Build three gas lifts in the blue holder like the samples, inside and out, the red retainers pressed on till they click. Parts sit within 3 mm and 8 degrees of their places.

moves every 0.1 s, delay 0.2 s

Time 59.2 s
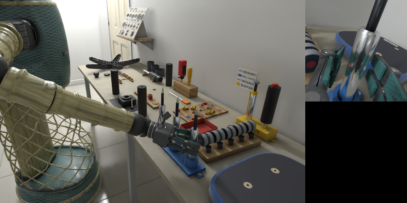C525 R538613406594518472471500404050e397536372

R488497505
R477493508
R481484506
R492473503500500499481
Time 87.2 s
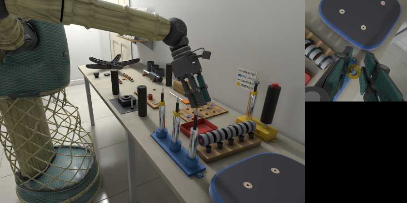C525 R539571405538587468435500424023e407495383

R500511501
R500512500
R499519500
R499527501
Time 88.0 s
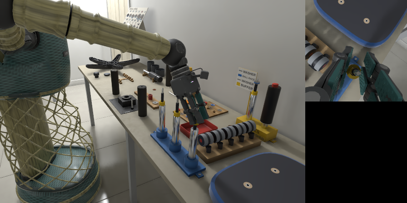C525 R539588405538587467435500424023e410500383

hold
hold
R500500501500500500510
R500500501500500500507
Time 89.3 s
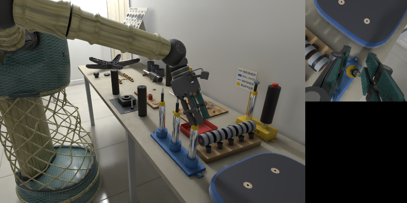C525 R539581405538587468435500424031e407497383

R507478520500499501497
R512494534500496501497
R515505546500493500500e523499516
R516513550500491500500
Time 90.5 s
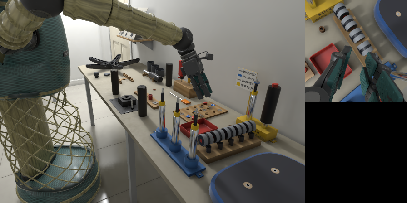C525 R555583455543589483464500407028e434495405

R513528545501488500500
R514529544500489500500e524520523
R513530543500489501500
R513532542501488501500
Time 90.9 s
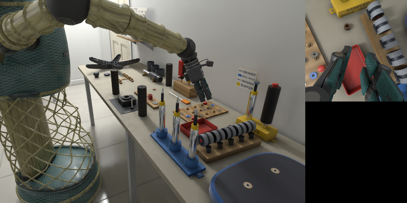C525 R561596475544589491481500402028e446502416

R513533542501488501500
R512535540500490501500
R512535536500492500500
R508532526500495500500
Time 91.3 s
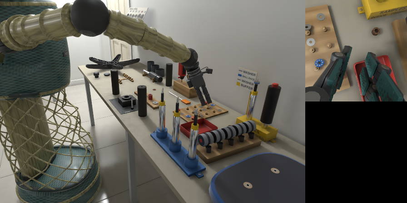C525 R567611494542591499499500400028e456512428

R504525515
R502513506
R500504502
hold
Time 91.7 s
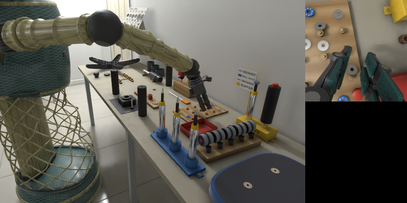C525 R570624504542591502504500400028e461519436

R500499499
hold
hold
R500509498
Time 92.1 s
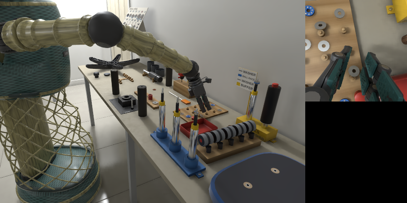C525 R571624504542591502504500400028e461519435

R500517497
R501517498
R500511499
R499505500
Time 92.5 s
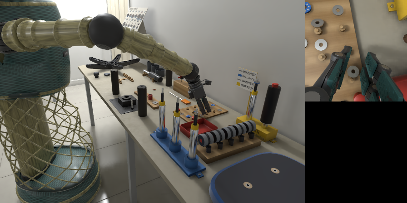C525 R571629503542591502504500400028e461523436

R499501500
hold
R500500500500499500492
hold
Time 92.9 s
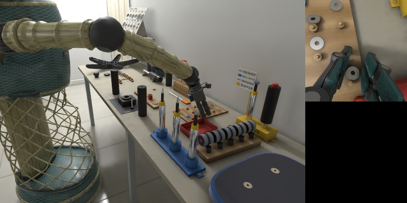C525 R571631503542591502504500400028e461523436

hold
hold
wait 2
R499484500
R497468498500500499500
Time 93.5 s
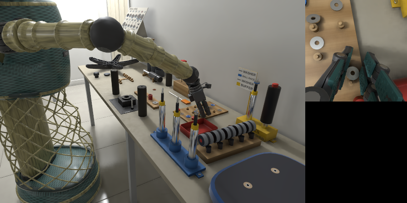C525 R571631503542591502505500400024e461523436

R488457491500500497500
R479456484501499495500
R474457478501499494500
R471460476501499493500
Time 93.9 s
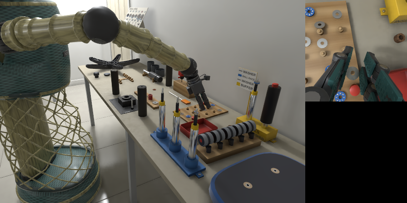C525 R566614499547588503506500400024e455512427

R469463475500498492500e465480457
R468465474500498492500
R467466473501498492500
R467467472501498492500
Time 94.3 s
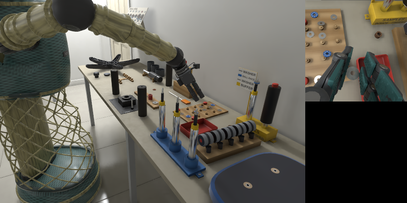C525 R552597487557582504508500400024e440502408

R466468472501499492500
R465468472501499492500
R465469471501498492500
R465470471501498492500
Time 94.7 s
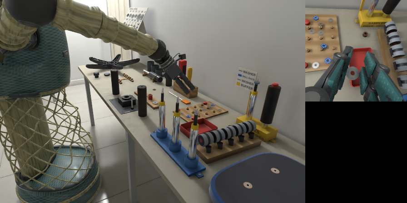C525 R537582475567574507510500401024e419499390

R465471472501499493500
R466474473501499494500
R472483477500499496500
R480493483500500498500
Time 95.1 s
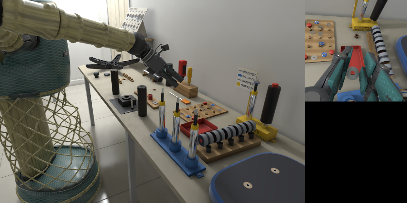C525 R522570462575565510512500401024e395502375

R491499492
R498500498
hold
hold
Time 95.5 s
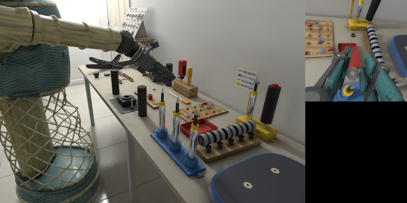C525 R516568458576564510512500401024e387505371

R491502496
R483505491
R487506493
R496508498
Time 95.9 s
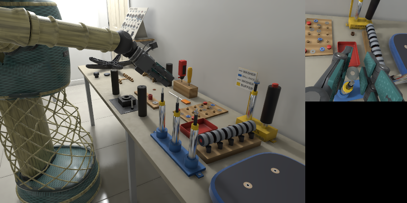C525 R512569455576564509512500401024e383507369

R501511501
R500511502
R499511501e502507499
R499511500
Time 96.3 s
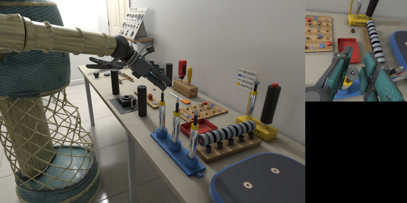C525 R512573455576564509512500401024e383509368

R500507500
hold
hold
hold
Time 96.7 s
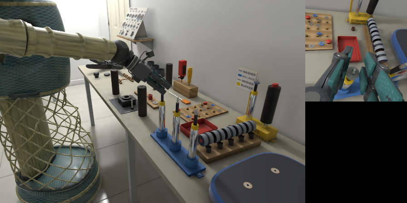C525 R511576455576564510512500401024e383511368

hold
R500499501500500500510
R500499501500500500505
hold
hold
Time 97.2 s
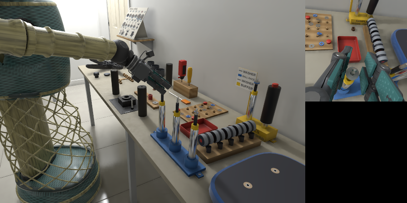C525 R511576455576564510512500401032e383511368

hold
hold
R500486501
R502475502
R509479509
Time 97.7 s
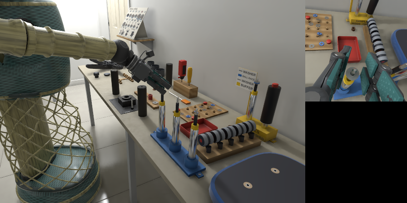C525 R512574455576564510512500401029e383510368

R518492518500499501500
R528508527499498503500
R533518533499498504500
R534523536499497505500
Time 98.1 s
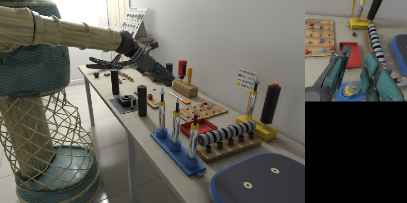C525 R519570462575566511514500401029e393504373

R534523536499497505500
R534523535499497505500
R535524535499496506500e548497536
R535525535499496506500e546501537
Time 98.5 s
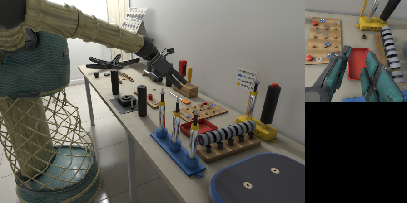C525 R535581477569572513518500402029e417498388

R535524535498497505500
R535523535498497505500
R535524535499496505500
R534524534499496505500
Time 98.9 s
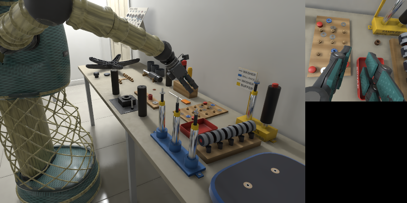C525 R550592493561578514523500403029e437499406

R534524533498497505500
R535524534498497505500
R535524535498497505500
R535524534498496505500
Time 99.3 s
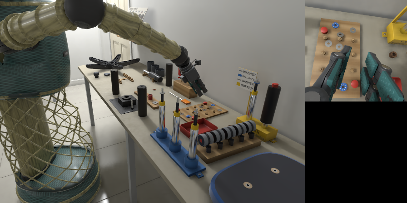C525 R566603508553584516529500404029e453505426

R535525534498496505500
R534527533498497504500
R532528531498498503500
R523527522
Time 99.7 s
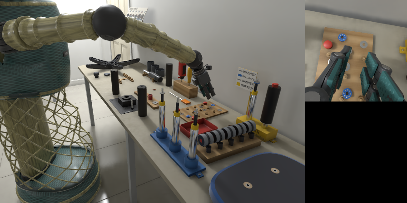C525 R581614523544588516534500406029e466518448

R514523512500500500500
R506513504
hold
hold
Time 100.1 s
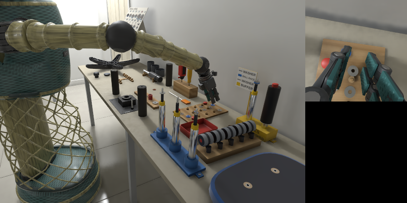C525 R588624530542589516534500406029e470529459

R500499500
R500501499
R500509498
R500517497
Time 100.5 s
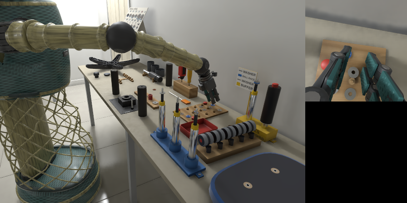C525 R588624530543589516535500406029e470529459

R500517498
R501511499
R500504500
hold
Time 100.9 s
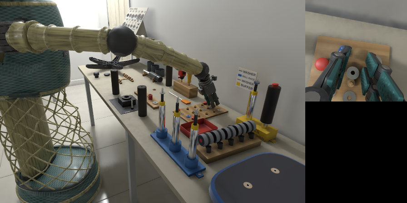C525 R589630529543589516534500406029e470533460

hold
R500500500500500500491
hold
hold
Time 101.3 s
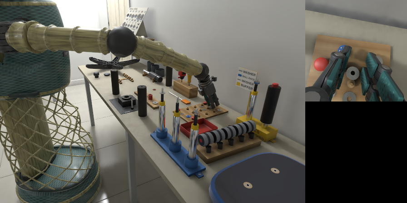C525 R589631529543589516534500406026e470533460

hold
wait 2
R499487499
R498475495
R493469482500501500500
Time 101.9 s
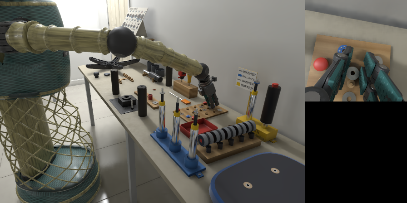C525 R588629529543589516534500406022e470532459

R488471469500502499500
R485474459501505498500
R483478456501508497500
R484479455501510496500
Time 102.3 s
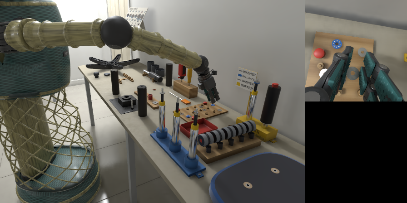C525 R584616517545588514530500405022e465520446

R484479455501511496500
R483479455501511496500
R483479456501511496500e478481466
R484480456500511496500
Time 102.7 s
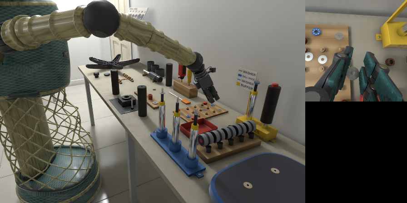C525 R577607497553584508515500401022e456508430

R484480455500511496500
R484479455500511496500
R484479455500512496500
R484480456499512496500
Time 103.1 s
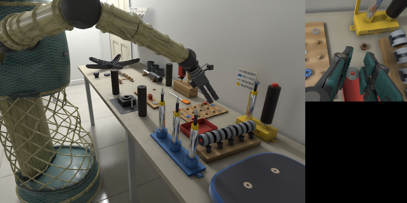C525 R569598477560580499498500400022e445501415

R484480456499511496500
R483479456499511495500
R483479455499511495500
R484479456498511496500
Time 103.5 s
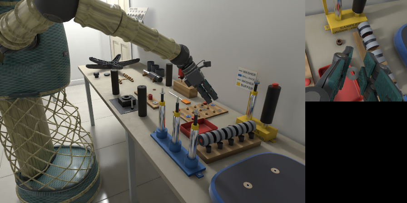C525 R562588457564575487480501402022e433496403

R484479456498512496500e474499477
R484480456498512496500e474500478
R484480455498511496500
R484479456498511496500
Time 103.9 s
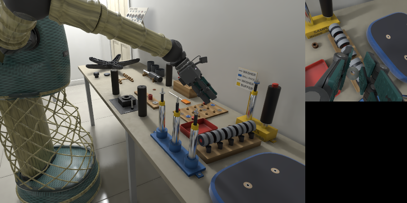C525 R554579437566571474463500407022e421495392

R483479456497511496500
R484480456497509497500
R485483458498507498500
R488490467499505498500
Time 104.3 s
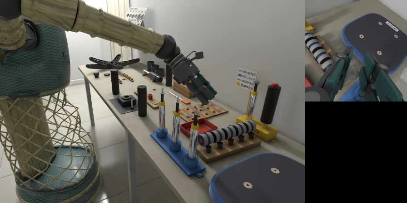C525 R547570416565566462450500414022e408494384

R491498477
R495500489
hold
hold
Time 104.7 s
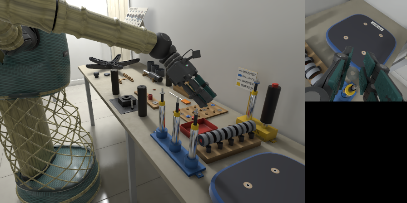C525 R543568405565564459446501416022e401496379

hold
R490502502
R482504503
R486505502
